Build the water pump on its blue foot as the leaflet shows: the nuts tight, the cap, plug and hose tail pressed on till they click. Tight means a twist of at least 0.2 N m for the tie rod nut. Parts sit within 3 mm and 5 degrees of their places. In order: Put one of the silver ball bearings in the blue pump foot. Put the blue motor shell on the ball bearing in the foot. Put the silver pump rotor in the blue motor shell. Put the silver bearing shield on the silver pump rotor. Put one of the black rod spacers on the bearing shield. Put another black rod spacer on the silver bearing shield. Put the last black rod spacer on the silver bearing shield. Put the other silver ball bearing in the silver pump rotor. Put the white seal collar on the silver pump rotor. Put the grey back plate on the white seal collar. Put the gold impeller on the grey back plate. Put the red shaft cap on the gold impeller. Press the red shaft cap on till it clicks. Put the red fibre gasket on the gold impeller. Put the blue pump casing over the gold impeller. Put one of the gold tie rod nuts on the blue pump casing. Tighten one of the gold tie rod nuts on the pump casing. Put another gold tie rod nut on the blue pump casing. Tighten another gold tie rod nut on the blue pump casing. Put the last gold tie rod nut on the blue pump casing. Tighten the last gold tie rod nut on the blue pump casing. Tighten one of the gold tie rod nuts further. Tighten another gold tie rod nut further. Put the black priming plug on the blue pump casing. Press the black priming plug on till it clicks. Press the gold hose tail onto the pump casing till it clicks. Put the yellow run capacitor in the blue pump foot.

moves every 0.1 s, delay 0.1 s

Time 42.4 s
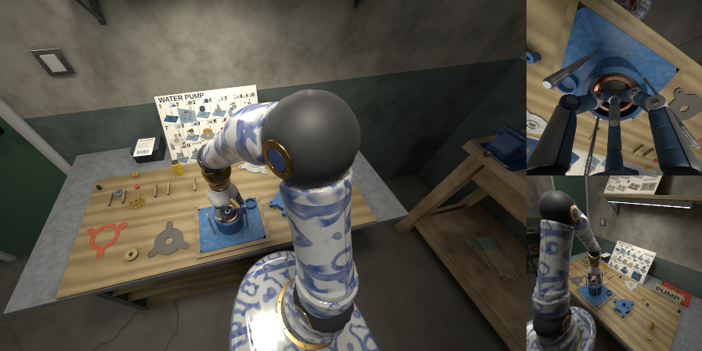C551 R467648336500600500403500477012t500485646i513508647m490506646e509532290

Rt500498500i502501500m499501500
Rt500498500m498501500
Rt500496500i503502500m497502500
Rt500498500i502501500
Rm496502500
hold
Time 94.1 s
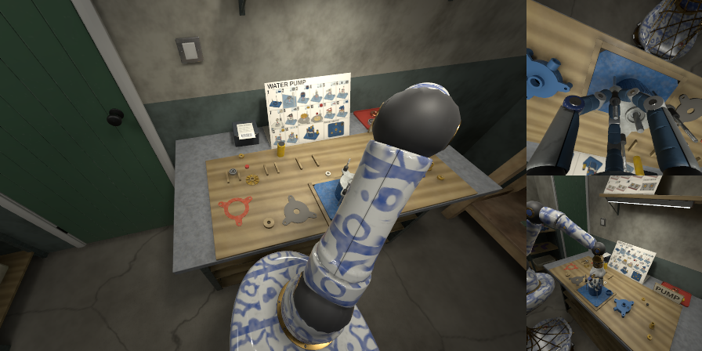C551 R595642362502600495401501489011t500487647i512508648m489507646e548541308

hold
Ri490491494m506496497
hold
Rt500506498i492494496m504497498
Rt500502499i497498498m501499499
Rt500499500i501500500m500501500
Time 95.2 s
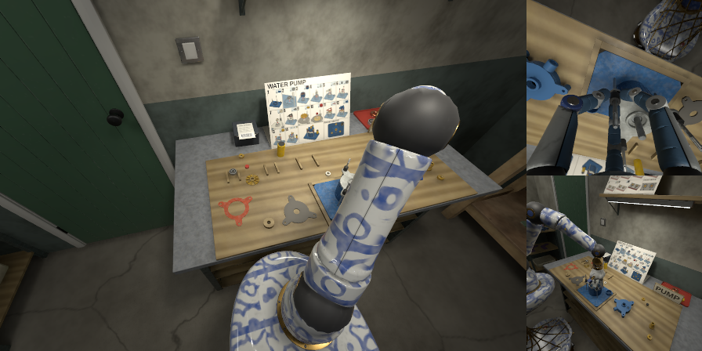C551 R595644361502600496401501489017t500484647i515510648m486508646e549541309

Ri504501499
hold
R500498500
R500489500
R500481500
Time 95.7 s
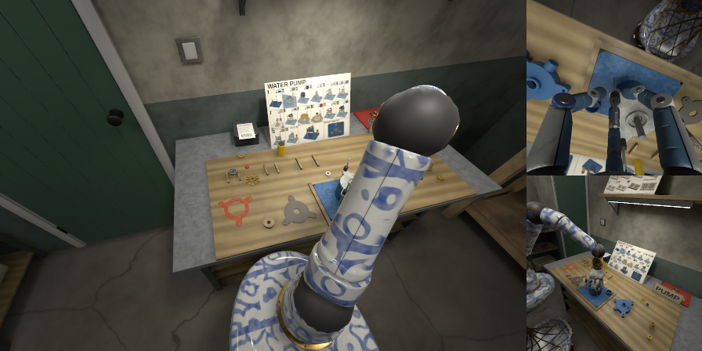C551 R595643361502600495401501489028t500478646i519511647m481511646e549541309

R500486500
R500495500
hold
hold
R500485500t500502500i498499500m502499500
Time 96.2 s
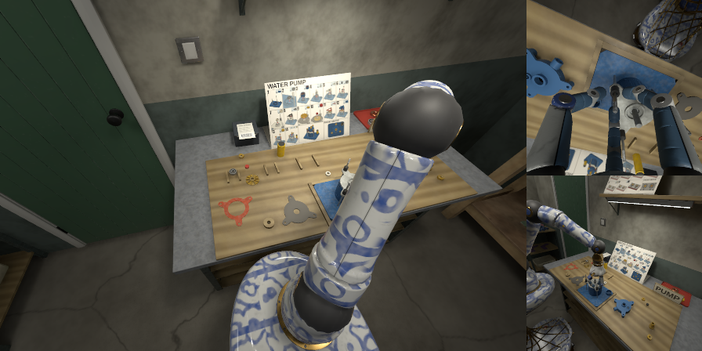C551 R595638361502600496401501489028t500478646i519511647m481511646e548540307

R498470500t500502499i497498499m502499499
R490462502500498500500t500505498i493496497m507496497
R479464506500496500500t500500501i499500500m500500501
R464478511500494501500t500502500i497498499m503498499
R453493513500492501500t500499501i502501502m498501502
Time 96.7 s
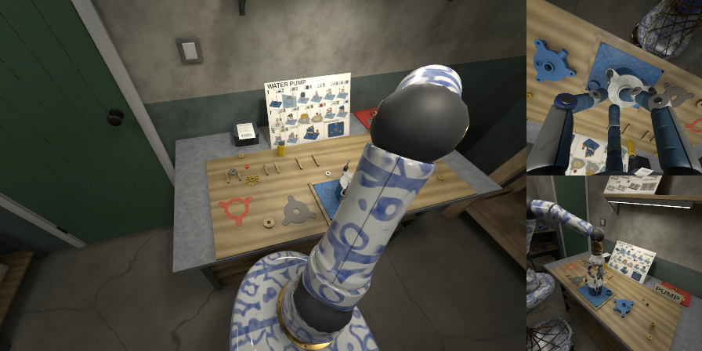C551 R588622363502600496401502485020t500481646i515509645m484509646e544536302

R448503514500491501500t500502500i499499500m502499500
R447507515500491501500t500505498i495497498m506497498
R448509515501492501500t500500501i501501500m499500500
R448510515501492501500t500498501m498501501
R448511515501491501500t500497501i504502502
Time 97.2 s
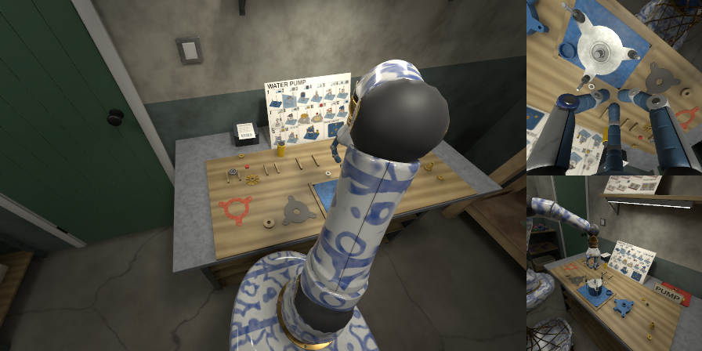C551 R560625371502600497405501470016t500483646i513508645m486508645e536534300

R449512515500491501500
R449513514500492501500e486504511
R450513514501492501500e485504512
R449514514501491501500
R450515514501491501500
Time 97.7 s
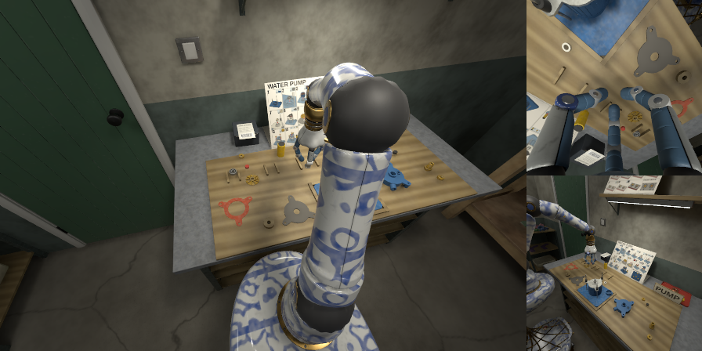C551 R533632378502600498411501455022t500481646i517510647m484509647e528536305

R449515515501492501500
R450515514501492501500
R450516514501491501500
R450516514501491501500
R450517514501492501500
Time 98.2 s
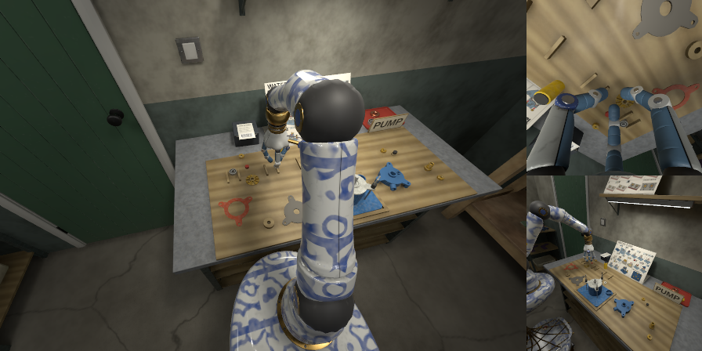C551 R505641386501600499420500440022t500481646i517510647m484509647e521541314

R450517514501492501500
R451518514501491501500
R451519514501491501500
R451520513501492501500
R453520513501493501500
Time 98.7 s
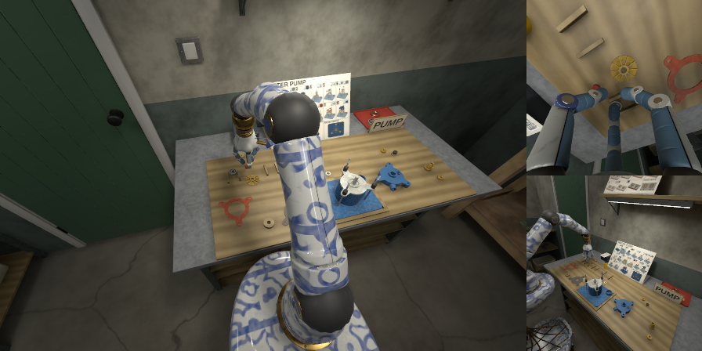C551 R478651393500600499430500428022t500481646i517509647m484509647e510552325

R461520511501495500500
R471519508
R485511504
R496503501501500501500
hold
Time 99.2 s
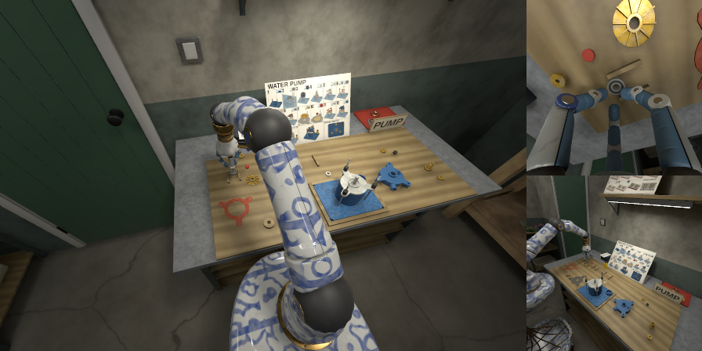C551 R462659397501600500435500424022t500481646i517509647m484509647e500564333

hold
hold
R501500500
hold
R502500501
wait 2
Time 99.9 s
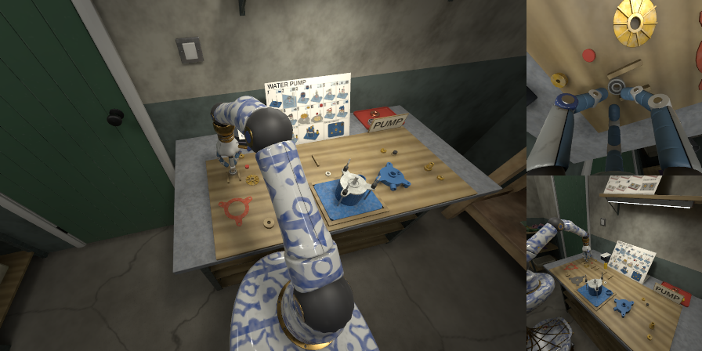C551 R462659398500600501435500424022t500481646i517509647m484509647e500563333

hold
R500506497
R500511495
R500513497499499500500
R500512499
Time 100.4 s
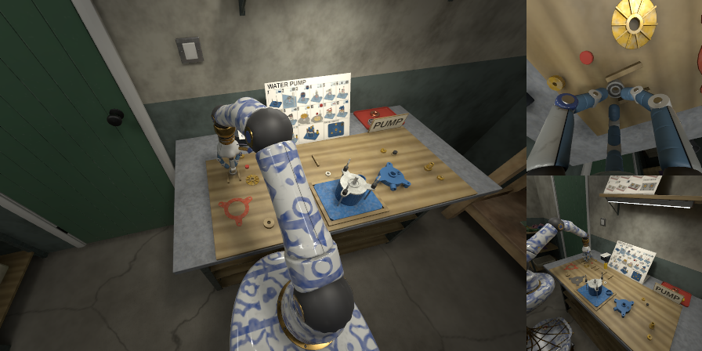C551 R462662397500600501435500424022t500481646i517509647m484509647e500564333

R500507500500500500500
R500502500
hold
hold
R499501505
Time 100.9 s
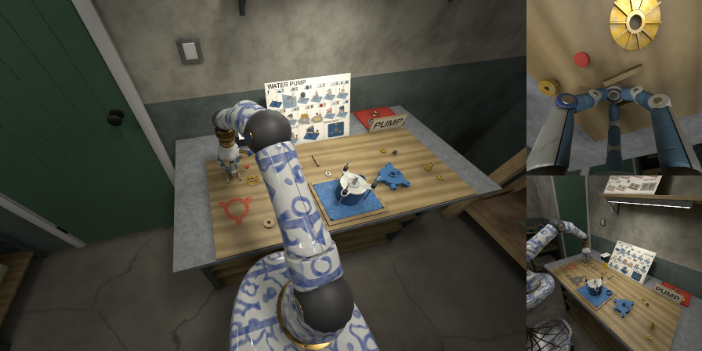C551 R462665396500600500435500424021t500481646i516509646m484509647e499565334

R498501509m499501500
R497501511
R497501510
R498501506
hold
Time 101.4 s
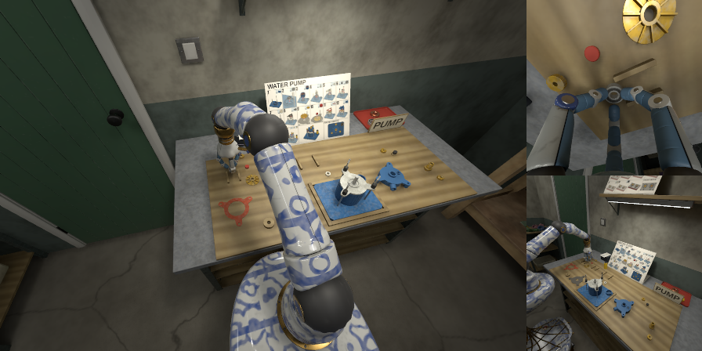C551 R461665401500600500435500424022t500481646i516509646m483510647e499569336

R500501501
hold
R500500500
R500496499t500500501
R501491499
R501486499
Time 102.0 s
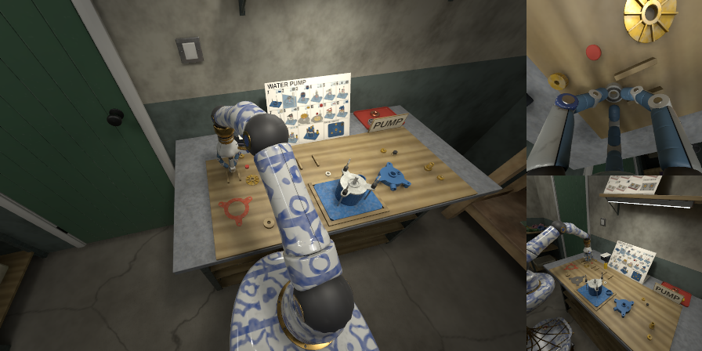C551 R461664401500600500435500424022t500481647i517510647m483510647e499569336

R500485499
R500490500t500500499
hold
hold
hold
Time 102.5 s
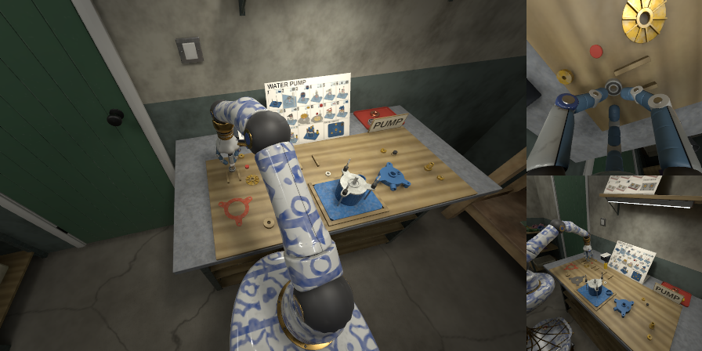C551 R461659401500600500435500424022t500481646i517510647m483510647e499566335

hold
hold
hold
R499500500
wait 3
R501503499500503500500t500494500i505503500m495503500
R502506499500506500500t500488500i510506500m490506500
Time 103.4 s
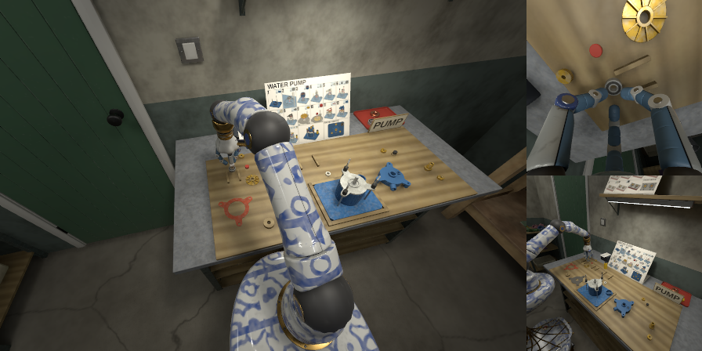C551 R461659401500600500435500424022t500481646i517510647m483510647e499567335

R501505499500505500500t500488500i510506500m490506500
hold
hold
hold
R500507501
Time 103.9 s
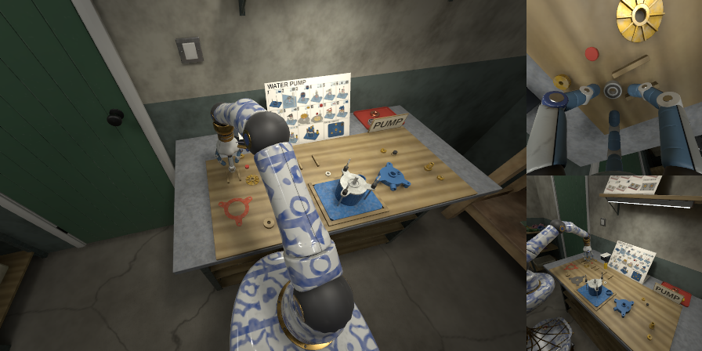C551 R461661400500600500430500428047t500468646i527515647m473516647e499567335

R500514502
R500514503
R500510502
R500506501
R500502500
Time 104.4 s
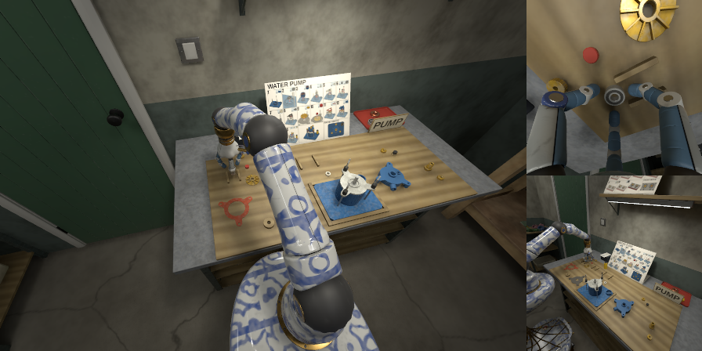C551 R461667401500600500431500428047t500468646i527516647m472516647e498570337

hold
hold
Rt500502500i497498500m502498500
Rt500504500i495497500m504497500
Rt500504500
Rt500504500i495497500m504498500
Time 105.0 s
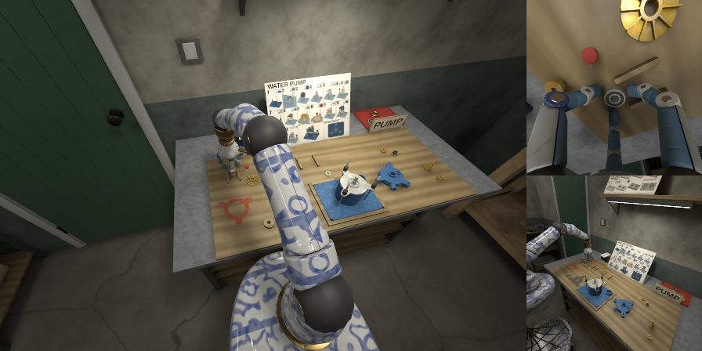C551 R461667401500600500431500428042t500471646i524514647m475514647e498570337

Rt500504500i495497500m504498500
Rt500504500i495497500m504498500
Rt500504500i495497500m504498500
Rt500504500i495497500m504498500
Rt500499500i499500499m504498500
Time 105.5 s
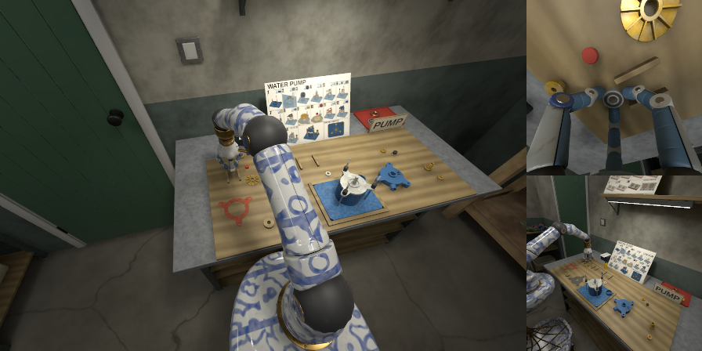C551 R461667401500600500431500428030t500476647i518511647m480511647e498570337

Rt500502499i495497498m503498499
Rt500509497i488493494m511494495
Rt500515494i481489490m517490491
R500497500t500512495i485491492m514492493
R502487499
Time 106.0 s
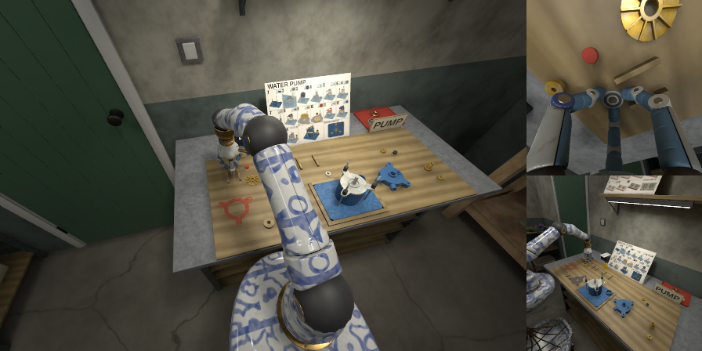C551 R461667401500600500431500428026t500477646i516510647m481510647e498570337

R506475498500501500500e502485491
R518468494500504500500
R530467491500506500500t500513495i484489491m516491491
R540470488500506500500t500514494i483488490m518490490
R543473486500506500500t500516493i481487488m520489489
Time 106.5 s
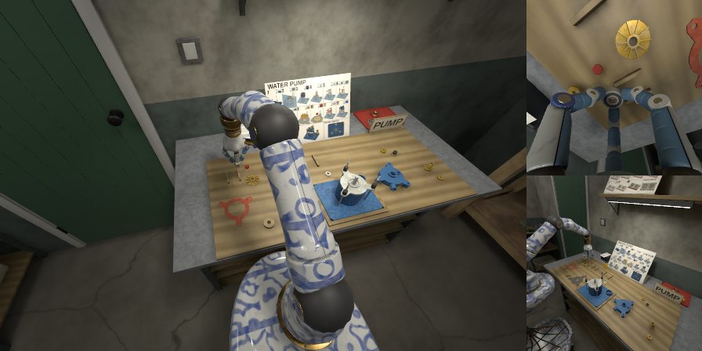C551 R471653398500600501426500432026t500477646i516510647m482510646e502560331

R544476486500506500500
R546478486499506499500m519489489
R547479486499506499500
R547480485499506500500
R547481485499506500500
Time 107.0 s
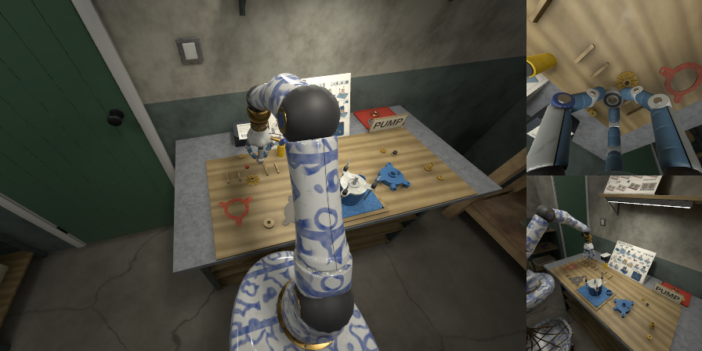C551 R495641391500600501419500441025t500477646i516509646m482510646e515546320

R548483486499507499500
R547484486499506499500
R547484485500506500500
R548485485500506500500
R548486485499506499500
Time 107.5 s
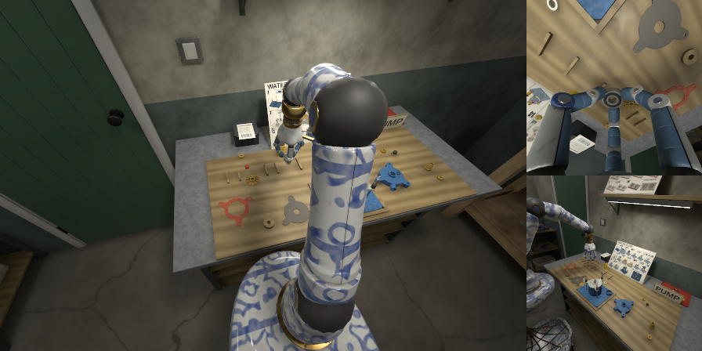C551 R521632383499600501413500451025t500477646i516509646m482510646e525538309

R548487485499506499500
R548487485500507499500
R548488485500506500500
R549490485499506500500
R549492485499506499500
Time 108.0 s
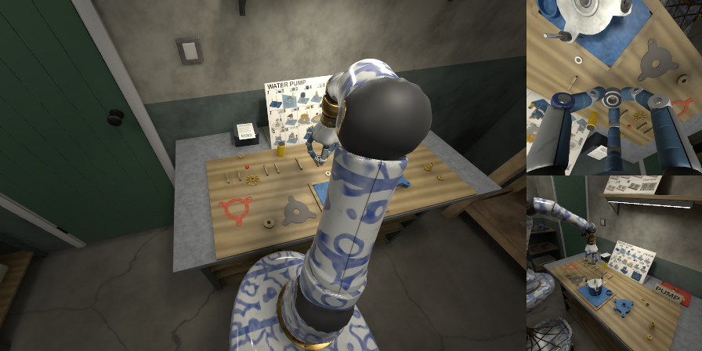C551 R547625375499600501408500462025t500477646i516509646m482510646e531534300

R550493485500506499500
R550496485500506499500
R548501485500506500500
R538509488500504500500
R525514492
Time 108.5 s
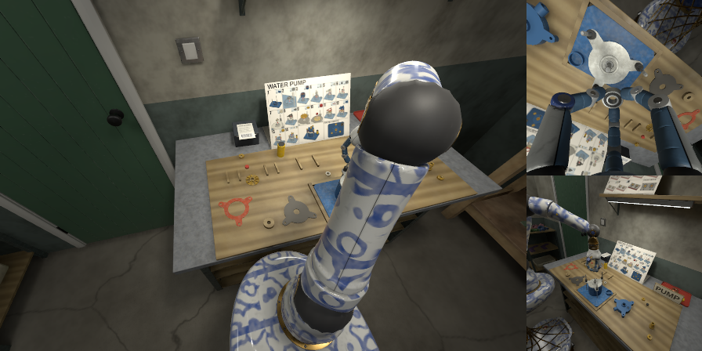C551 R574624367499600501404500472025t500477646i516509646m482510646e538534299

R513510496
Rt500514494i484489491m515490492
Rt500512495i486490493m513491493
Ri487491493m512492493
R500500500
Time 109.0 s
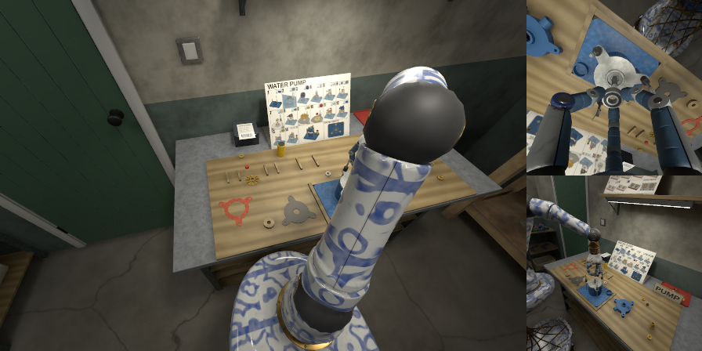C551 R578627366500600500404500473026t500477646i517509647m482510646e540535300

hold
R500505499499500499500
R499515498499500498500
R499519498
R499515499500500499500i486490492m514491493
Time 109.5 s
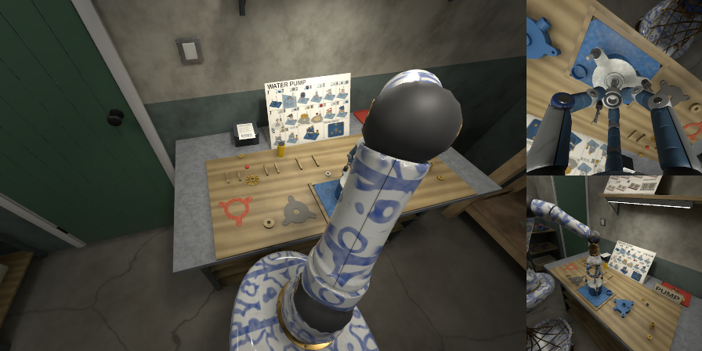C551 R578632365502600500404501472026t500477646i517509647m482510646e540535301

R500511500i487490493m513492494
R499509500
R500506500
Ri486490492m514491493
R500504500t500514494i484489491m516490492
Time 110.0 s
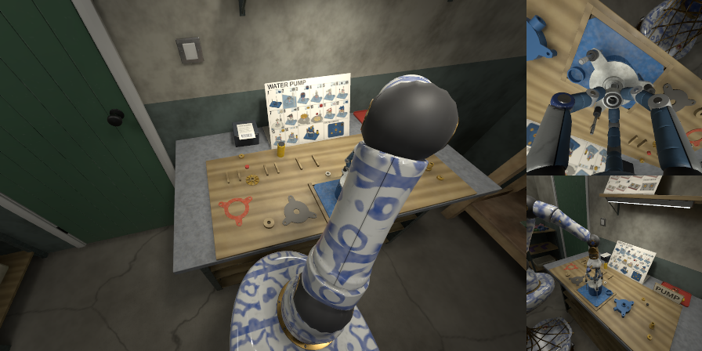C551 R578636365502600500404502473026t500477646i517509646m482510646e541536303

Rt500516493i482488490m517489491
Ri482487489m518488490
Rt500508497i490493496m510494496
Rt500499500i500500501m500500501
Ri501501500m499501500
Rt500499500i501501500m499501500
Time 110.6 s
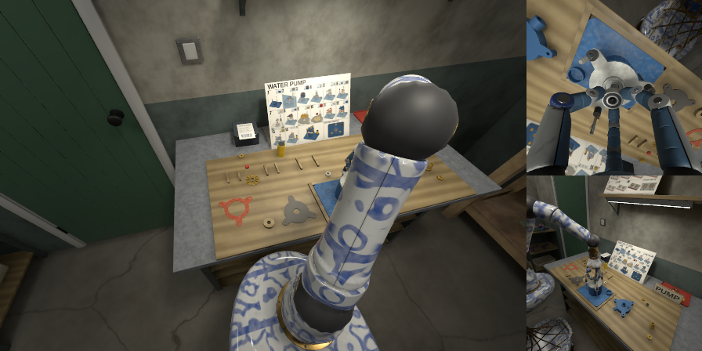C551 R578636365502600500404502472028t500476646i517510647m481511646e541536303

Rt500498500i502501499m498501499
hold
Rt500498500
Rt500499500i503502500m499501500
R500496501500500501500t500501500i504502500m499501501
R501489503t500501500i503502500m499501501
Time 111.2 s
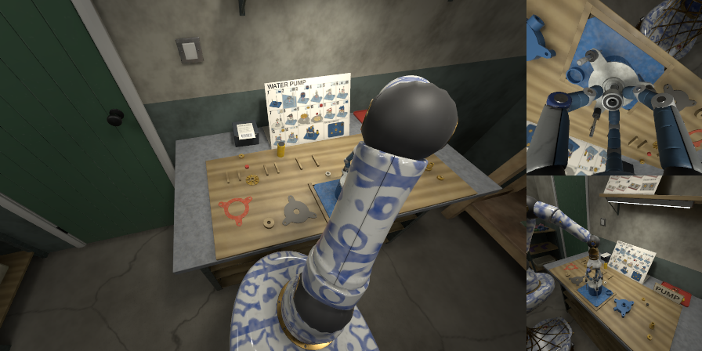C551 R578637365502600500404502473034t500473646i520511646m479512646e541536303

R502488503501500502500m499501501
hold
R501499500500500500500m499500500
hold
hold
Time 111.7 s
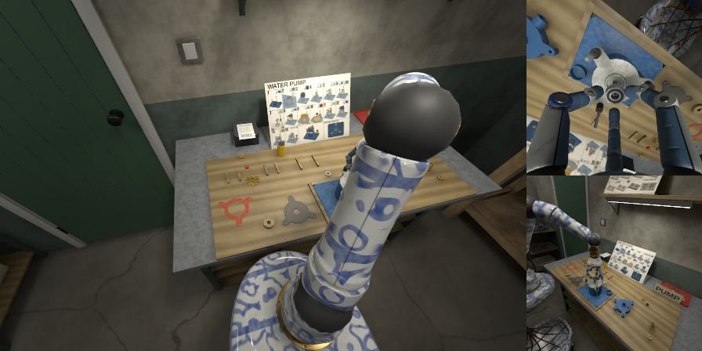C551 R579633366500600500404500473036t500474646i523513646m477513647e541536302

Rt500504500i496498500m505498500
Rm505498500
Rt500504500m505498500
Rt500504500i496498500m505497500
Rt500504500i496498500m504497500
Rt500504500i496498500m504497500
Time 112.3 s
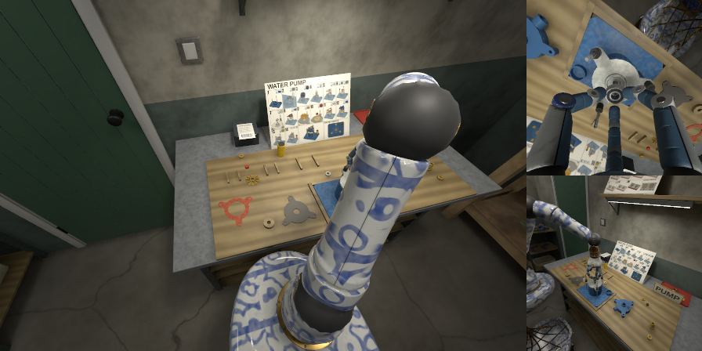C551 R579633366500600500404500473026t500479646i519511646m482511647e541536302

Rt500504500i501500500m505497500
Rt500504500m501500500
Rt500504500i501501500
Rt500505500
Rt500505500
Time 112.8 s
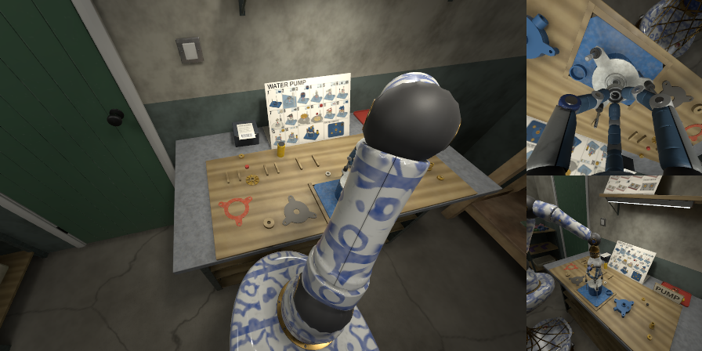C551 R579633366500600500404500473019t500485646i518510647m486509647e541536302

Rt500505500
Rt500504500
Rt500502499i496497498m504497498
Rt500506496i490494495m510493494
Rt500510494i484490492m516490491
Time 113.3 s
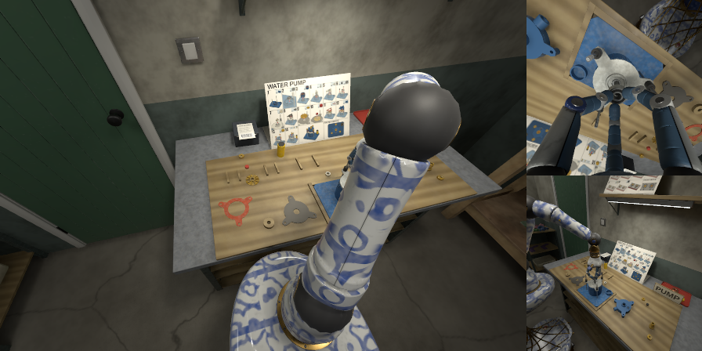C551 R579633366501600500404501473017t500490647i518511647m485509647e541536302

R500503500t500512493i483490491m518490490
R500506500
R499509500
R499512500
R499514500
R499516499
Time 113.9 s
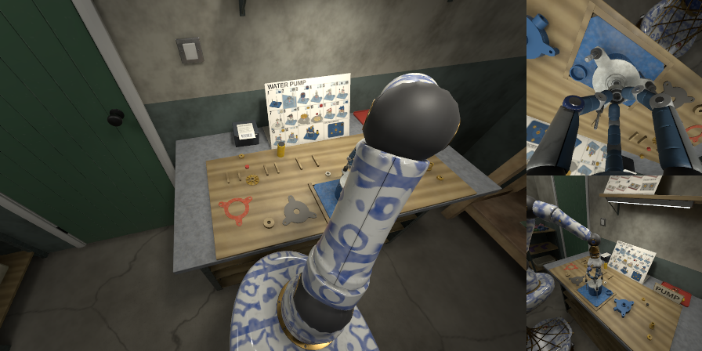C551 R579634367501600501404501473017t500489646i518510646m485508647e541536303

R499517499
R499518500
R499518500
R499517499
R499517499
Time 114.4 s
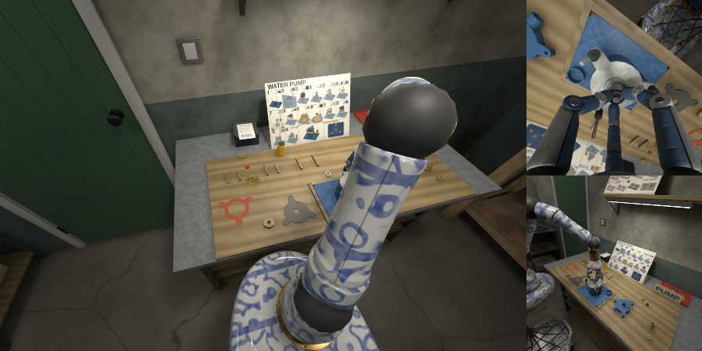C551 R579638366501600501404501473017t500488646i518510646m485508647e542537304

R499517500
R499517500
R498518500
R498516500
hold
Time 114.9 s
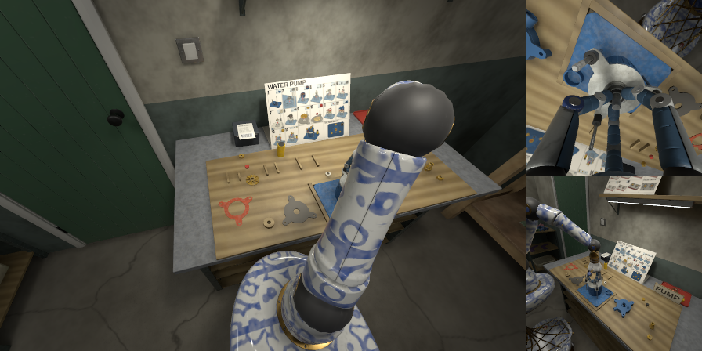C551 R579642367501600501404501473017t500488646i518510646m485508647e543538306

R499510499
R499505499
R499502499
hold
R499502500
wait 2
Rt500511494i485492492m516492491
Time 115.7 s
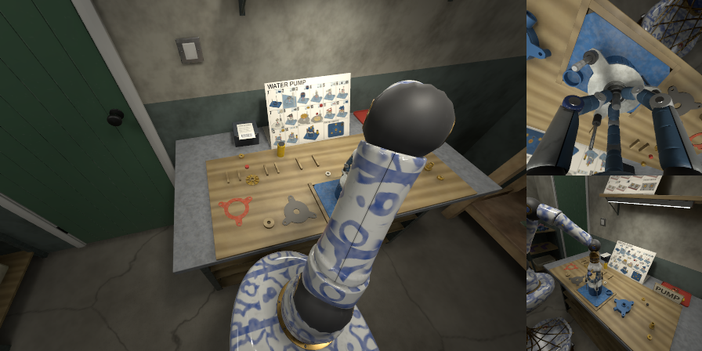C551 R579642366501600500404501473017t500488646i518510646m485508647e543538305

Rt500501498i493497497m506497496
Rt500489500i502502500m496504499
Rt500485501i505504501m492506500
Rt500485501i506506501m490507501
Rt500493501i506505501m493504501
Rt500498500i503502500m497502500
Ri501500500
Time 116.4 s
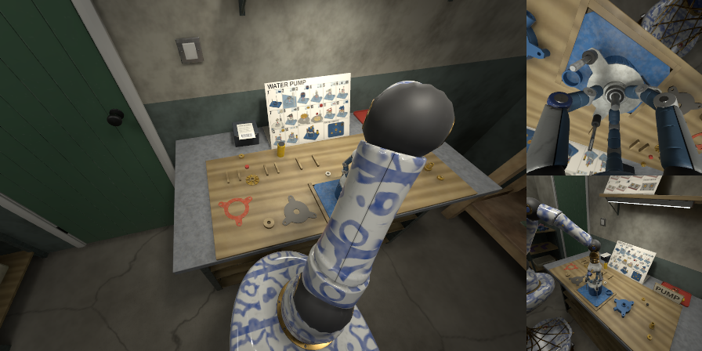C551 R579642366500600500404500473038t500472647i523514647m477513647e543538305

R499494500500504500500
R499483500500511500500i499499500
R499475503500520500500
R498473507500528501500
R495475510500533501500
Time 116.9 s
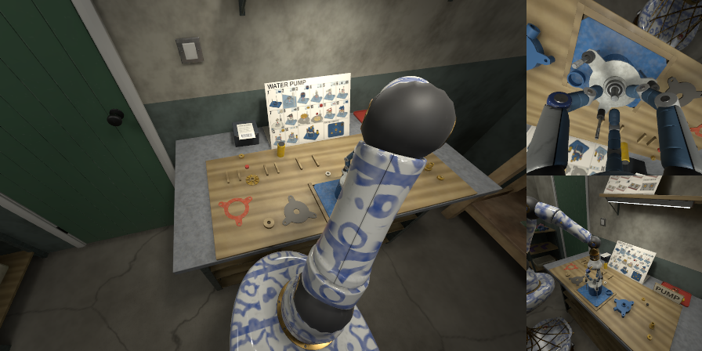C551 R578636366501600500401501489039t500473647i524514647m476514646e541536304

R494477513500534500500e490501504
R493479516500534500500e490503508
R492482519500534501500
R491486521500535501500
R490490523500534500500
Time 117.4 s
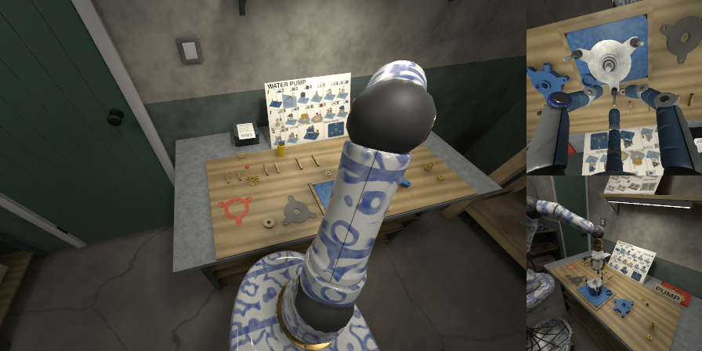C551 R575624374500600500413500550038t500473647i523513647m476514646e537537306

R489495524500534500500
R489501525500535500500
R490508523501535500500
R491514521501534501500
R493519517501534501500
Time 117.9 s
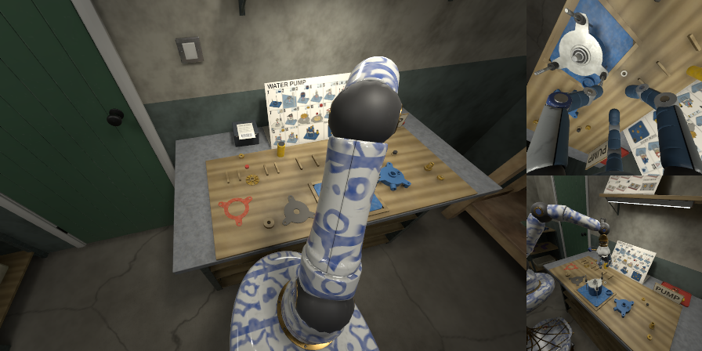C551 R569623387500600499462501592038t500473647i523513647m476514646e533542316

R495523514500534500500
R495525511500535500500
R496525508501534500500
R497526506501534500500
R499527504501534500500
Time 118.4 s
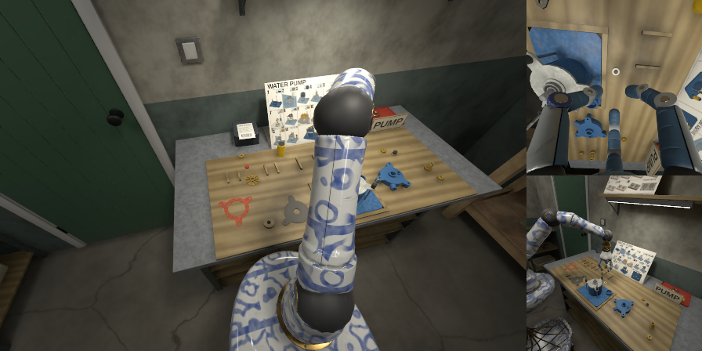C551 R566635394500600499525501597038t500473647i523513647m476514646e530549325

R499532503501530500500
R499540502500523500500
R500543501500514500500e496517516
R500540500e498515513
R500529500e500511509
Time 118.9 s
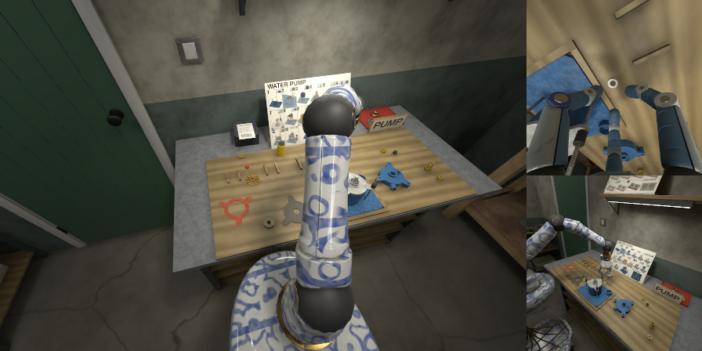C551 R565654395500600499567501574038t500473647i523513647m476514646e528557333

R500512500
hold
hold
hold
hold
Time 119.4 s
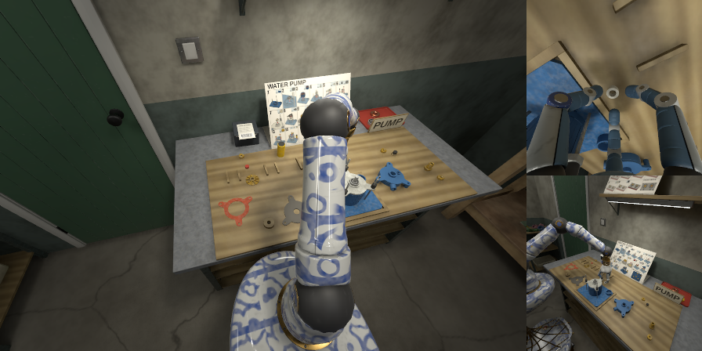C551 R565662395500600500568500574038t500473647i523513647m476514646e528560335

R502505498
R504511497501500500500
R503514498
R501512499
R500507499
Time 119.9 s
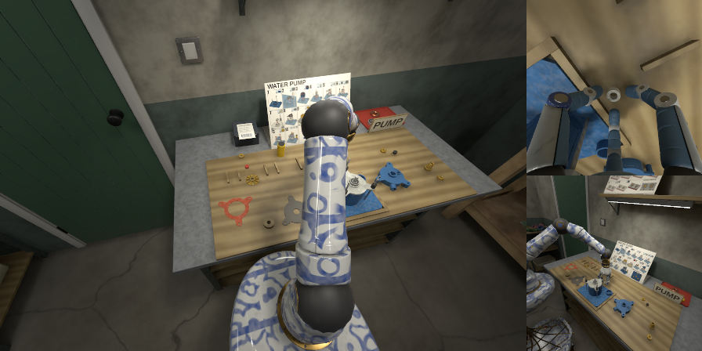C551 R566666395500600500568500574038t500473647i523513647m476514646e529561336

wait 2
R500501500
Rt500503500i498499500m502499500
Rt500505500i496497500m504498500
hold
Rt500505500i496497500m504498500
